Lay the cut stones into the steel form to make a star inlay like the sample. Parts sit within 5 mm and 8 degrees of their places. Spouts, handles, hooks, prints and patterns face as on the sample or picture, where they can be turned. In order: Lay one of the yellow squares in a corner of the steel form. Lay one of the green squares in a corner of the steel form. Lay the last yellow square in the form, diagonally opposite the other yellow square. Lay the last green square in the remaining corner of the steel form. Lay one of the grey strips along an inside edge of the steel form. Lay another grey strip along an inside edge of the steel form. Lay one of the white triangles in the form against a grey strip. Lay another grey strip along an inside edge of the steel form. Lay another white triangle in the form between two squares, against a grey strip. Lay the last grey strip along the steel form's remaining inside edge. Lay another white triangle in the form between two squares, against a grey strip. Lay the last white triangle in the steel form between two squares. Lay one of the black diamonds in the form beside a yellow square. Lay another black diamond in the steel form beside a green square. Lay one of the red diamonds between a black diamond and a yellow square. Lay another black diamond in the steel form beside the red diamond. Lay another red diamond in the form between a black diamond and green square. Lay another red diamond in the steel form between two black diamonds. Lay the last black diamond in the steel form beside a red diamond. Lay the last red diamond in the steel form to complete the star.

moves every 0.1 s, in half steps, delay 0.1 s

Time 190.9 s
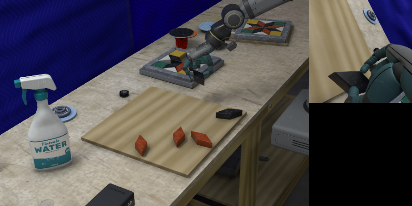C529 R527675607501600499400501501017t514518591i514558592m505538553e627604603

R466480612499494502500e443508472
R474488615
R478494616499494502500
R487502618499494502500
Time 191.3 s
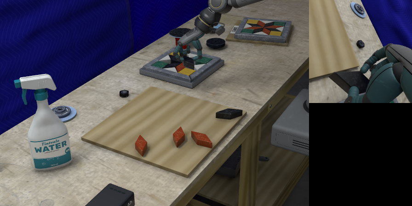C529 R522673628501600498400501498017t514518591i514558592m505538553e616606599

R495516616499494502500
R504530615500494500500
R511546606500494500500
R519558589499494502500
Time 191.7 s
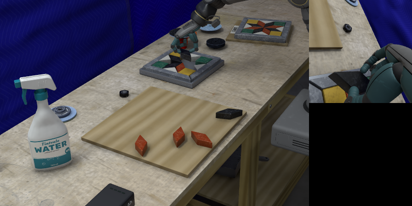C529 R522679651501600497400501493017t514518591i514558592m505538553e603611604

R521558566499496502500
R520552543
R516536522500498500500
R508518509
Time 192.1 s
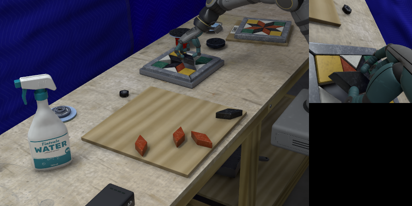C529 R525688658500600496400500492017t514518591i514558592m505538553e599615609

hold
hold
hold
R502504501501500498500
R502508501502500497500e490506493
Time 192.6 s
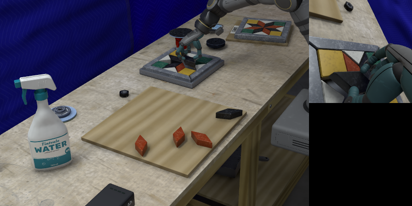C529 R526689659500600497400500491017t514518591i514558592m505538553e598615609

R502512501
R500514500
R500516500500498500500
R501516498500494500500
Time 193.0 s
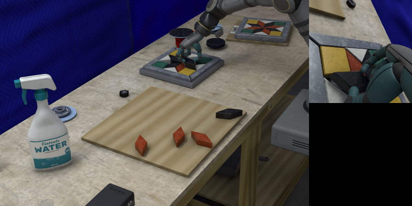C529 R526692659502600498400501491017t514518591i514558592m505538553e597616608

R500516497500492500500
R500514497500492500500
R501508498500494500500
hold
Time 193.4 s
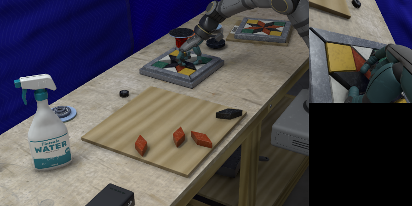C529 R526694658502600498401501486017t514518591i514558592m505538553e596617609

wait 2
R499500502t500505498i501494498
Rt500502499i500498499
Rt500499500i500501500
R500496497t500498500
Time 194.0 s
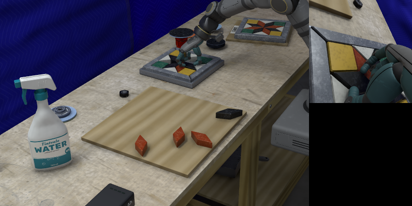C529 R526695658502600498401501486017t514518591i514558592m505538553e595617610

R495482484t500497500i500502500
R488466466500498500500t499494500i499507500m500499504
R483458440500496500500t499496500m500500505
R479460417500496500500m500500505
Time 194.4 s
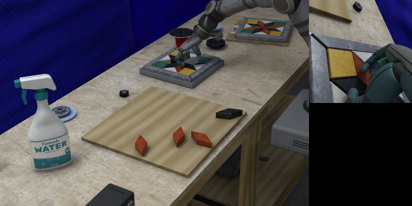C529 R524691654502600498401501485024t513514591i514563592m505537555e598615607

R478474399500496500500t500500499m500500505
R479488387500496500500m500499504
R484496381500494500500m500499503
R485498379e532484464
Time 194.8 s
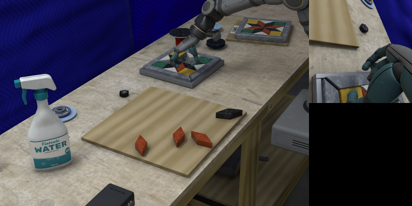C529 R520687634502600498402501482026t513513590i513566592m505537561e605610600

R488498379500494500500m500500501
R491500378
R494500378499494502500
R497500378
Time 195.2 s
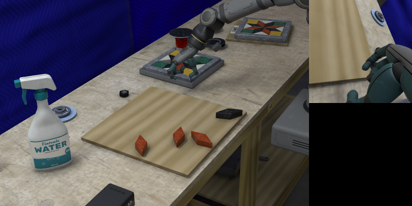C529 R518687611502600499402501479026t513513590i513566592m505536562e610608595

R501498378502496501500
R504498378502496501500
R507498378500494500500
R508500379499494502500e514502465
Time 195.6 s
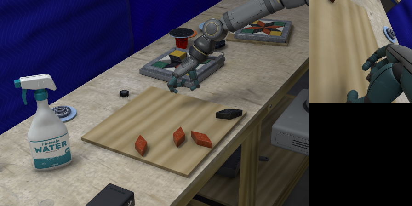C529 R518686588501600500403501476026t513513590i513566592m505536562e614607590

R513500380500494500500
R517500380
R519502382500496500500
R522506384499494502500
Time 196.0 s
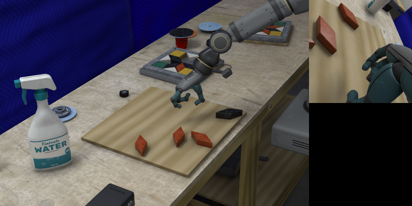C529 R521687565501600500404501473026t513513590i513566592m505536562e616609582

R525510394
R525512409499496502500
R521510431
R519506452500498500500
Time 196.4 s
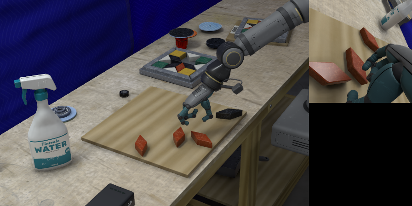C529 R525689545500600500404500470026t513513590i513566592m505536562e618611575

R514502475500498500500
hold
R502500501
hold
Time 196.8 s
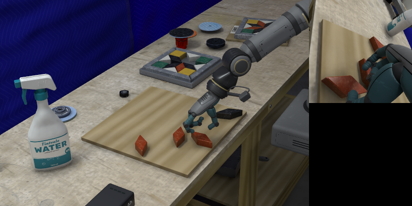C529 R527689540500600500405500469026t513513590i513566592m505536562e619611574

hold
hold
hold
R499498504
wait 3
R502514504
R502526504
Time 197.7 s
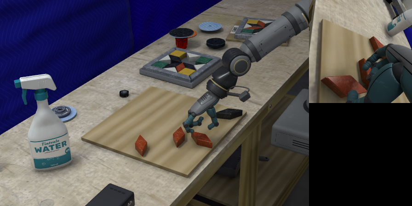C529 R527690541500600500405500469026t513513590i513566592m505536562e619611574

R502532504
R500526503
hold
hold
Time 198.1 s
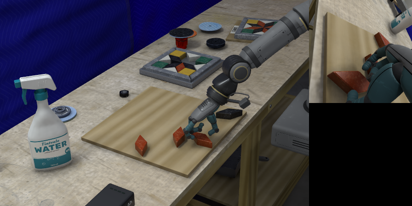C529 R527695541500600500405500469026t513513590i513566592m505536562e618612573

R500500503
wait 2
Rt501504500i501495500
hold
Ri501495500
Rt500502500i500495500
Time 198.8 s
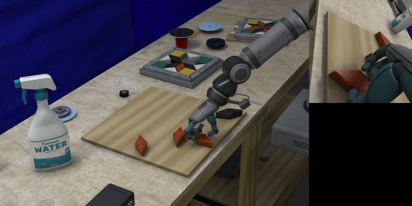C529 R527695541500600500405500469021t514516590i514562592m505536562e617612573

Ri501495500
Rt500502500i501495500
Rt499500500i500499499
Rt500503499i500497498m500500499
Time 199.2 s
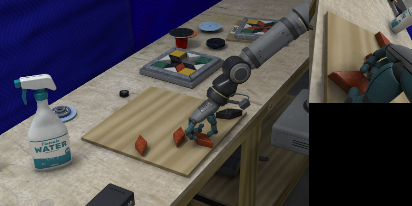C529 R527695541500600500405500469018t514517591i515557592m505536562e617612573

Rt500504499m500500498
Rt501504499i501495499m500500497
Rt500504499i501494498m500500497
Rt500505499i501493498m500500497
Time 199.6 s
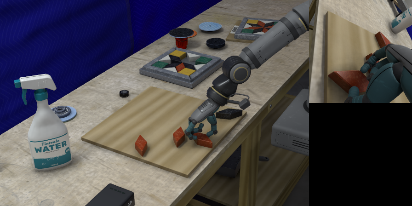C529 R527695541500600500405500469017t514518591i514558592m505537559e617612573

R500494500t500505498i501492497m500500497
R499486502
R499474502t500507497i501491497m500500497
R500464503
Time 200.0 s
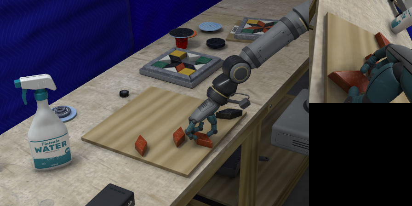C529 R527694541500600500405500469017t514518591i514558592m505537557e618611574

R497458510e513492510
R491460528500496500500m500501498e506490519
R484466555500492500500e496486535
R482472581498488499500e489484552
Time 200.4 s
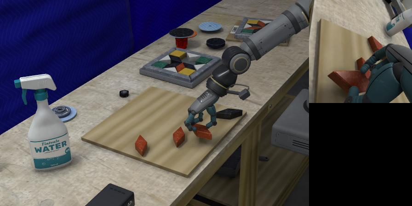C529 R526687543500600500405500468017t514518591i514558592m505537554e619609577

R481482603498486499500
R481490618498484499500
R483494630500484500500
R486498632500484500500
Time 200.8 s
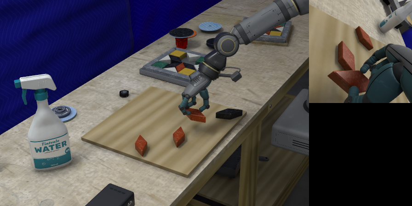C529 R522684566501600499409500458017t514518591i514558592m505538553e617607588

R491498633500484500500
R493498632498484499500
R495498634498484499500
R499500634500484500500
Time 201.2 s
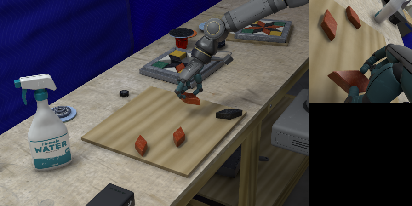C529 R521684587501600499413500450017t514518591i514558592m505538553e613607594

R503500632500484500500e460514517
R506498632500484500500e454520518
R509498632500482500500
R511500633500484500500
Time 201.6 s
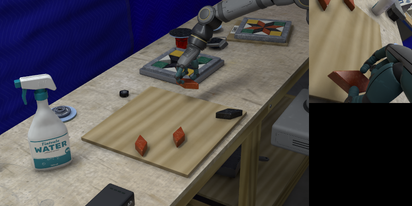C529 R521684612501600498419500442017t514518591i514558592m505538553e605611598

R513500632500484500500
R516500632498484499500
R519502632498482499500
R522508631498482499500
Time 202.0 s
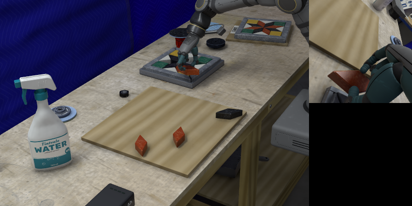C529 R524684636502600498426500433017t514518591i514558592m505538553e595617608

R523516622501482498500e456554572
R524520608501484498500e466556569
R523520587500488500500e477548560
R520514567500490500500
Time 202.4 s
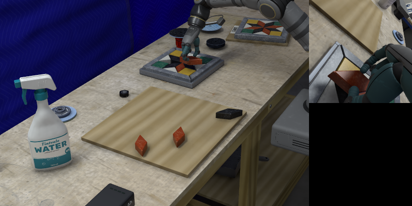C529 R528687658503600498434500425017t514518591i514558592m505538553e588627621

R515508544
R507504520500496500500
hold
hold
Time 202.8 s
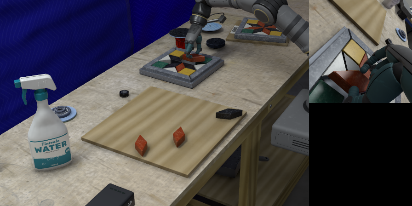C529 R531689666503600498437500422017t514518591i514558592m505538553e587631626

hold
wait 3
R501498498
hold
hold
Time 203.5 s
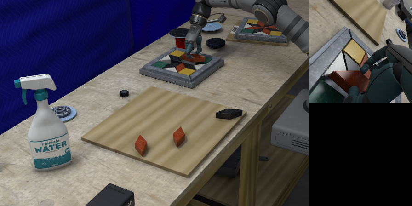C529 R530689665503600498437500422017t514518591i514558592m505538553e587630625

hold
R502504501499500502500
R502510501
R502514501
R502514501500500503500
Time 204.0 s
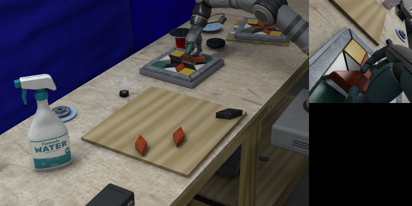C529 R531690665502600497437499422017t514518591i514558592m505538553e587631626

R502514501500498503500
R501514498500494500500
R501516498500492500500
R501514498500492500500
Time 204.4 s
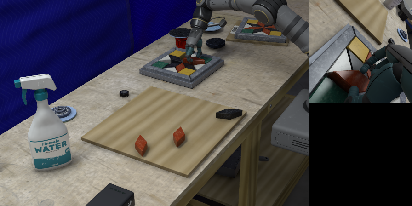C529 R531693665502600497439499420017t514518591i514558592m505538553e587632626

R502508501500494500500
hold
R500500500
hold
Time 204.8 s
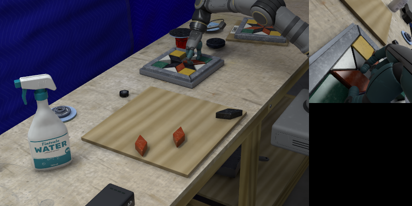C529 R531695665502600497442499419017t514518591i514558592m505538553e586633627

hold
Rt500505498i502493497
R502500501t500502499i501497499
Rt500499500i500501500
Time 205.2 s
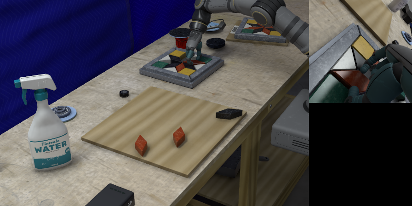C529 R531695665502600497442499419017t514518591i515559592m505538553e586632627

R500496497t500498500i499502500
R493480482500502500500t500497500i499503500
R488466463500504500500t499494500i499507500m500499503
R479458437500506500500t499496499i499506499m500500505
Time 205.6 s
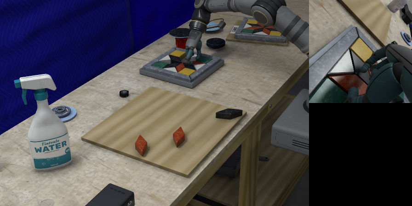C529 R530692662502600497441499420022t514515591i514562592m505537554e587630624

R471460416500508500500t499498500m500500505e511458438
R462474397500510500500m500500505e514458428
R461488386500512500500m500499504e517462428
R460496380500512500500
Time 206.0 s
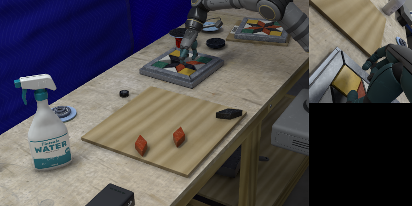C529 R523687644501600498436499423026t513513591i513566591m505537560e589622612

R458498379502512501500m500500502
R458498379502512501500
R458498379500512500500
R458498379500512500500e514490448
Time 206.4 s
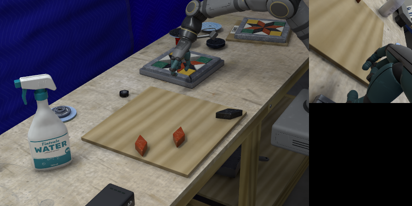C529 R515686621501600499430500429026t513513591i513566591m505537562e594618602

R457498380499512502500e508496449
R457498380499514502500
R457500380500514500500
R458500379502512501500
